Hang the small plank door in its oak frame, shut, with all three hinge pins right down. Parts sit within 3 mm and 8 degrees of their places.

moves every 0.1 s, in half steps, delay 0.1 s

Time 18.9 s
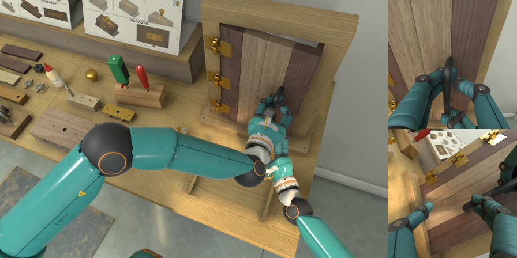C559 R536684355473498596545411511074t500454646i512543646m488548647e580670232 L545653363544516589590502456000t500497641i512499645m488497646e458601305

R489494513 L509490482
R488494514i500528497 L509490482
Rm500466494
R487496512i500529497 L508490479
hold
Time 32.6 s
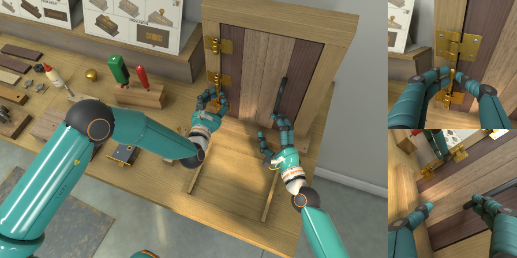C559 R541685362471498596543410511075t500454646i512545646m488548647e572685233 L504677389533512594594493468007t500513646i512487647m488490647e442610325

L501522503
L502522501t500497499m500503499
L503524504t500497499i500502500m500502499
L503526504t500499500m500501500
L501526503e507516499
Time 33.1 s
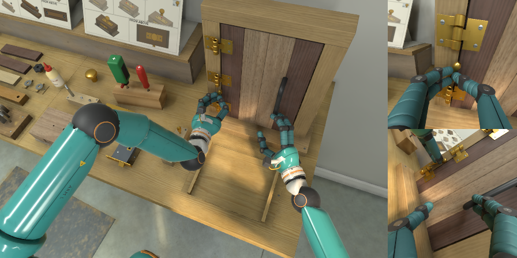C559 R541685362471498596543410511075t500454646i512545646m488548647e572685233 L504683389533512594594493468000t500507644i512493645m488492646e442614326

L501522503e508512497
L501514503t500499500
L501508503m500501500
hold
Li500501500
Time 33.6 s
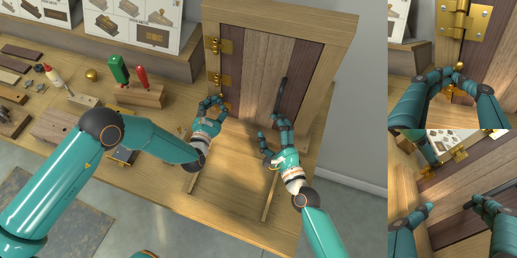C559 R541685362471498596543410511075t500454646i512545646m488548647e572685233 L504687390533512594594493468000t500506644i512493646m488492646e444618326

hold
L502498501497500496500
L502494501496500494500t500499500
L501492503497500492500
L501492503496500491500i500501500m500501500
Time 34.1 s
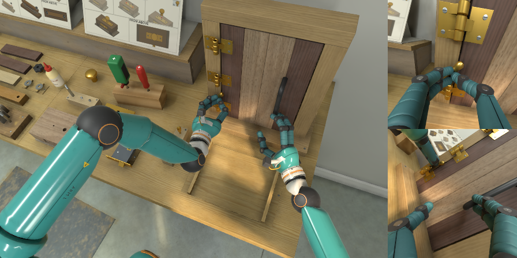C559 R541685362471498596543410511075t500454646i512545646m488548647e572685233 L504686389533512593594489468000t500505644i512494646m488493646e443617327

L502492501496498489500
L504490502496498489500
L504494502495498484500
L501494503493498479500t500499500i500502500
L501498503491498478500
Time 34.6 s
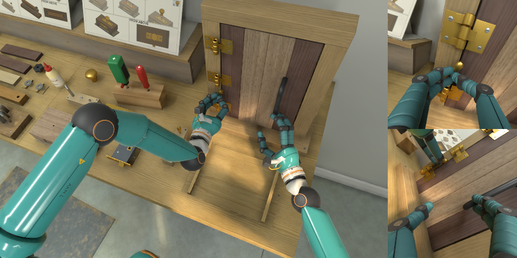C559 R541685362471498596543410511075t500454646i512545646m488548647e572685233 L504683389533512594592476470000t500505644i512494646m488494646e441616328

L501496503491496478500
L502498501492496476500m500501499
L502498501492498476500m500502499
L501498503492498476500t500498499
L503498504491498478500m500501500e491500504
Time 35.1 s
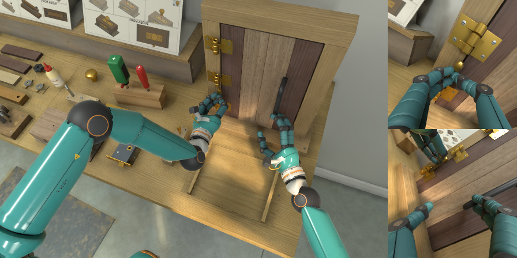C559 R541685362471498596543410511075t500454646i512545646m488548647e572685233 L504682389533512594585454475000t500505645i512495646m488494646e437617330

L504498502491498478500
L502496501492498480500
L501500503493498483500
L501500503496498487500
hold
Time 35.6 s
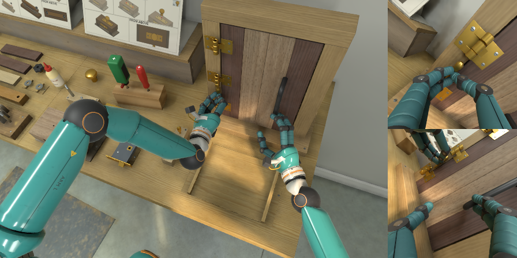C559 R541685362471498596543410511075t500454646i512545646m488548647e572685233 L505681389534512593576437481000t500505644i512495646m488494646e435618332

hold
L501502503500500500500
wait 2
L501500503499500502500
L502500501496500504500
L500500500495500506500
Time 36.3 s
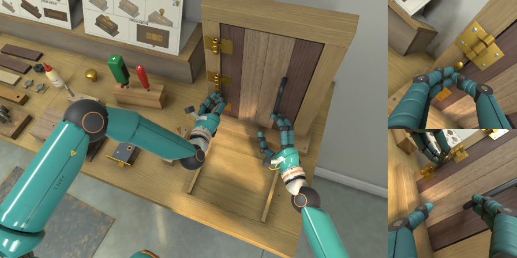C559 R541685362471498596543410511075t500454646i512545646m488548647e572685233 L504681389534512593575436481000t500505644i512495646m488494646e434619332

L500502500496500507500
L499502502496502507500
L499502502496502504500
L499500502496500504500
hold
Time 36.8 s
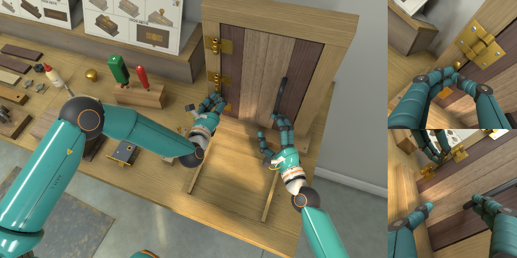C559 R541685362471498596543410511075t500454646i512545646m488548647e572685233 L504681389533518593578440483000t500505644i512495646m488494646e433616332

hold
hold
L501502503503500504500
L501502503503500508500
L501502503504500511500
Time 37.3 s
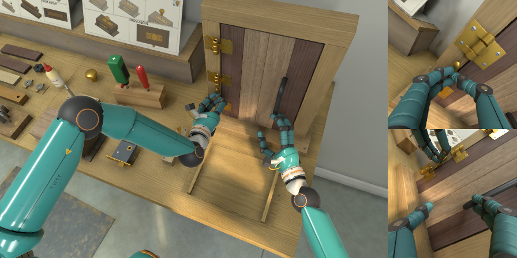C559 R541685362471498596543410511075t500454646i512545646m488548647e572685233 L504681389533519593579442484000t500505644i512495646m488494646e434615332

L499502502505500512500
L498502504506500514500
L500502504505500516500
L501502503504500513500
L502502501505500512500
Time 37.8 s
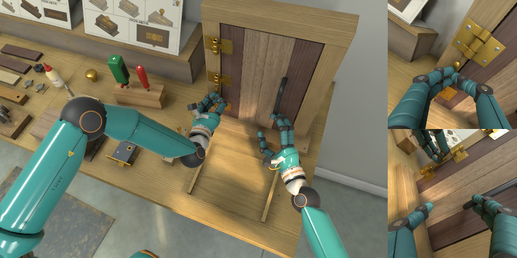C559 R541685362471498596543410511075t500454646i512545646m488548647e572685233 L503681389531518593586452481000t500505644i512495646m488494646e436615331

L501502503503500508500
L501502503502500505500
Le507496495
hold
hold
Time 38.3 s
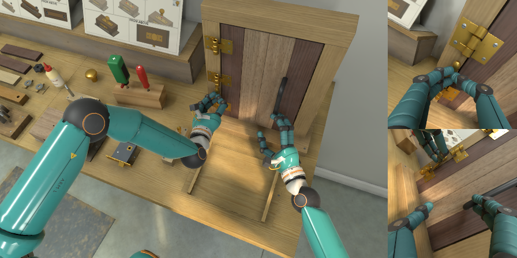C559 R541685362471498596543410511075t500454646i512545646m488548647e572685233 L503681389530517594589459480000t500505644i512495646m488494646e437614330

hold
L501502503500498500500
L501502503500494500500
L501502503500492500500
L499502502500490500500
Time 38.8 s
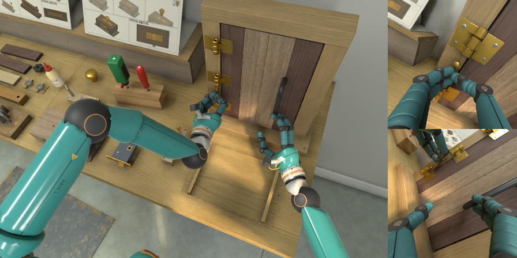C559 R541685362471498596543410511075t500454646i512545646m488548647e572685233 L503681389528517595589459481000t500505644i512495646m488494646e438614329

L499502502500490500500
L502502501498490499500
L502500501500490500500
L501500503499492502500
L501502503499494502500
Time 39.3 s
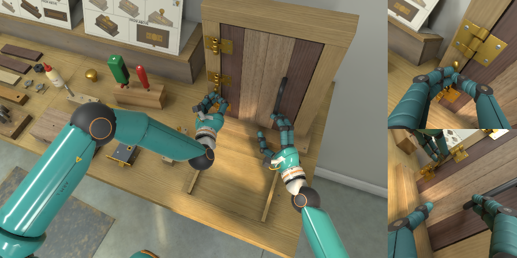C559 R541685362471498596543410511075t500454646i512545646m488548647e572685233 L503681389519517597590458489000t500505644i512495646m488494646e441616328

L503502504500496500500
hold
hold
hold
L499500502500502500500
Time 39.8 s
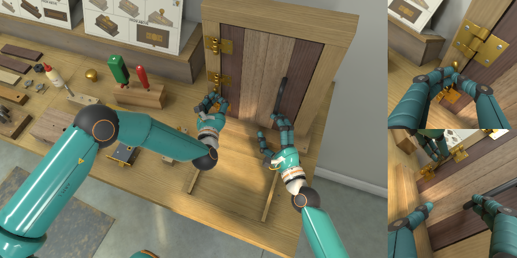C559 R541685362471498596543410511075t500454646i512545646m488548647e572685233 L503681389516517597591459492000t500505644i512495646m488494646e442617327

L498500504
L496500504501504503500
L496502504501504503500
L496500504501504503500
L495500506501504503500
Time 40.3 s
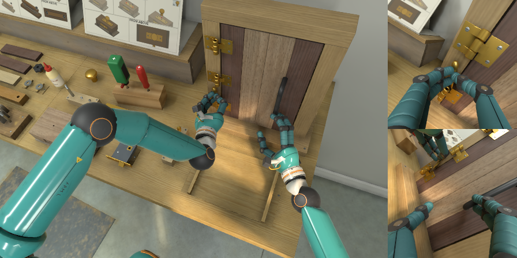C559 R541685362471498596543410511075t500454646i512545646m488548647e572685233 L502681390518517597591460490000t500505644i512495646m488494646e441616328

L495500506501506503500
L496502504501506503500
L496502504501504503500
L496502504501504503500
L497500505
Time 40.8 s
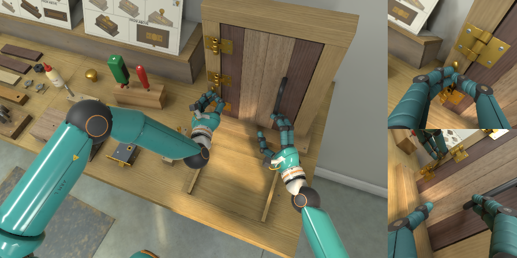C559 R541685362471498596543410511075t500454646i512545646m488548647e572685233 L500680390522516596591462486000t500505644i512495646m488494646e439614329

L497500505
L498502504500502500500
L501502503
hold
hold
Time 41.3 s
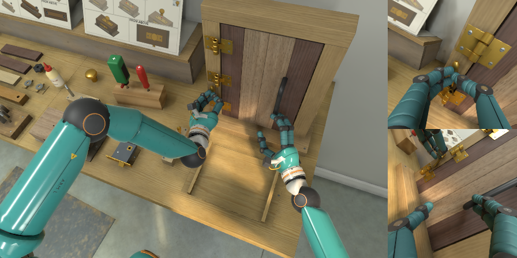C559 R541685362471498596543410511075t500454646i512545646m488548647e572685233 L500680391524516596591463483000t500505644i512495646m488494646e437614329

Ri500536493 L501502503
L498504504
L496504504
L496506504
L496508504
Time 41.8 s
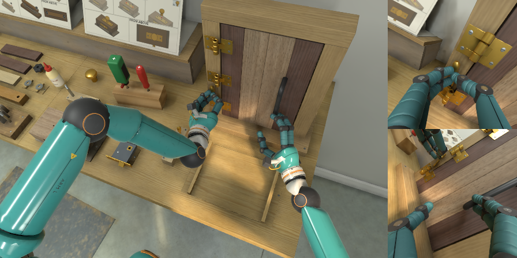C559 R541685362471498596543410511075t500454646i512545646m488548647e572685233 L499680391524516596591463483000t500505644i512495646m488494646e437614330

L497508505
L498508504
L501508503t500499500
L501510503
L503508504
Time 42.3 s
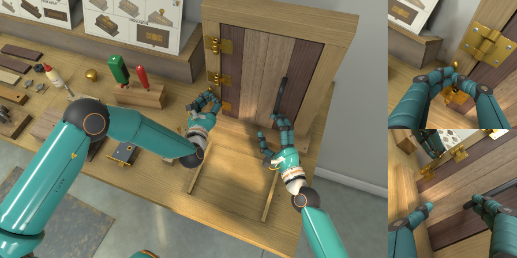C559 R541685362471498596543410511075t500454646i512545646m488548647e572685233 L498682391524516596591463483000t500505644i512495646m488494646e437615330

L504508502i500502499
L504508502
hold
hold
hold
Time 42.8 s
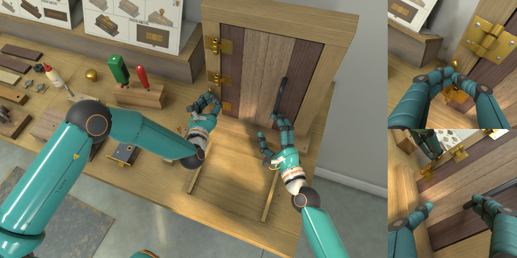C559 R541685362471498596543410511075t500454646i512545646m488548647e572685233 L499684391524516596591463483000t500505645i512495646m488494646e437616330

L504502502502500505500
L504502502503500508500
L506502501504500511500
L506500501506500514500e517498488
L506500501507500517500
L506500501507500517500
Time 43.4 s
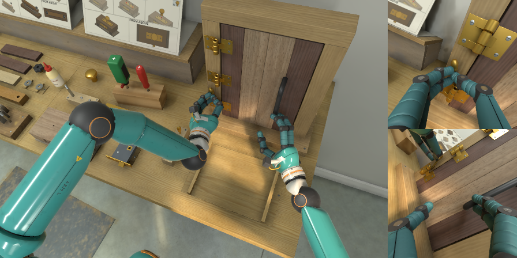C559 R541685362471498596543410511075t500454646i512545646m488548647e572685233 L499684391523515596594471482000t500505645i512495646m488494646e440616329

L506500501505500516500
L507500499506500514500
L506500501505500512500
L504502500504500511500
L504502502
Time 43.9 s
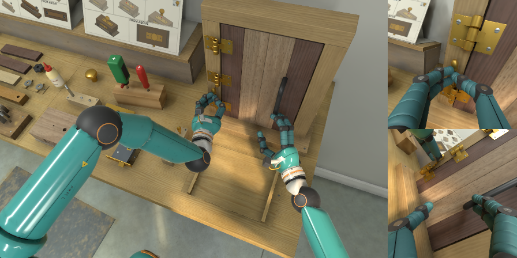C559 R541685362471498596543410511075t500454646i512545646m488548647e572685233 L501683390521512597597485481000t500505645i512495646m488494646e443617326

hold
hold
hold
L504502502t500500499i500501500
L505502503t500505500i500496500m500496500
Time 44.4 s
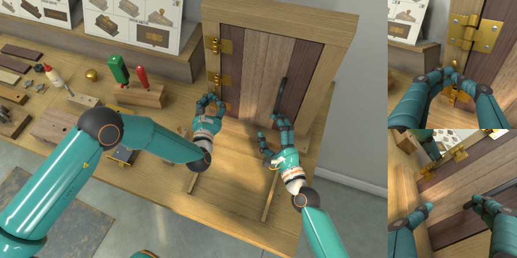C559 R541685362471498596543410511075t500454646i512545646m488548647e572685233 L501683390521512597597488481000t500505645i512495646m488494646e444617326

L505502503501502498500t500511501i500490501m500491501
L505502503504504497500t500513501i500489500m500489500
L504500504504506497500i500489501m500491501
L504498504502506496500i500494500m500495500
Rm500458490 L502496505502506496500i500498500
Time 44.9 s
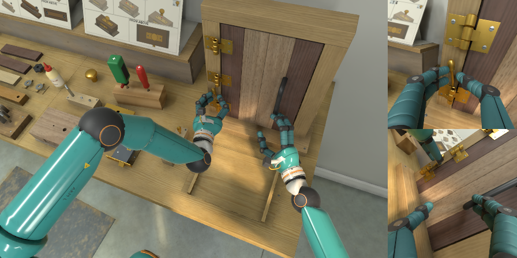C559 R541685362471498596543410511075t500454646i512545646m488548647e572685233 L502683390523510597597487478015t500517645i512485647m488485646e444618326

L502498505504508497500
L501496507504508497500
L501496507504508497500
L499494506504506497500
L496494507502506496500
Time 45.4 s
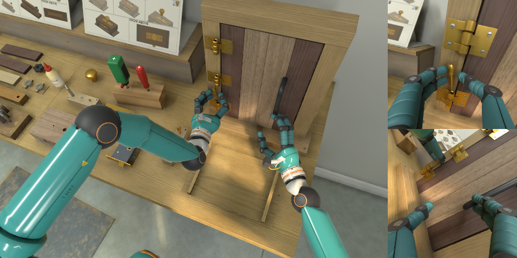C559 R541685362471498596543410511075t500454646i512545646m488548647e572685233 L502681391529506595595485472019t500519645i512482647m488483647e442617327

L498494508502506496500
L499496506
L500498504503504499500
hold
hold
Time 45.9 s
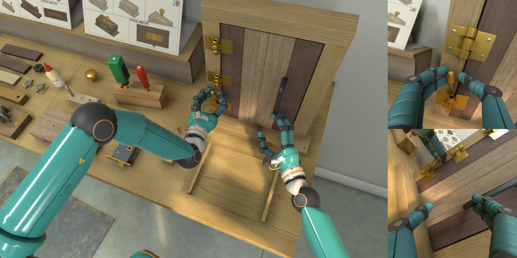C559 R541685362471498596543410511075t500454646i512545646m488548647e572685233 L502680392534504594593483467018t500518645i512482647m488483647e440616328

hold
Li500505500m500505500
hold
Li500505500
Li500505500m500505500
Li500505500m500505500
